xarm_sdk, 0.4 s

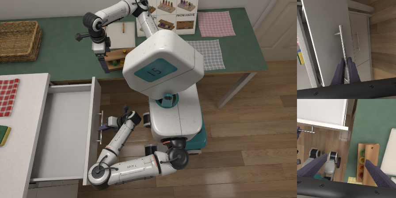R 356 -285 217, 0 0 -100, 0 -100 0, 128. L 432 35 2, 79 0 -61, -61 1 -79, 12. Base. Camera 156 305 1002, -1 -40 -92, -100 6 -2
right.set_servo_cartesian([356.1, -285.1, 217.0, -179.9, 0.0, 0.0])
right.set_gripper_position(850)
left.set_servo_cartesian([431.9, 35.3, 2.4, -127.6, 0.2, -90.2])
left.set_gripper_position(77)
base.move(0.0, 0.0, 0.0)

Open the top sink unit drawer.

right.set_servo_cartesian([355.8, -285.2, 217.0, -179.9, 0.0, 0.0])
left.set_servo_cartesian([420.3, 33.6, 1.5, -128.2, 0.2, -90.2])
left.set_gripper_position(0)
base.move(-0.2, 0.0, 0.0)
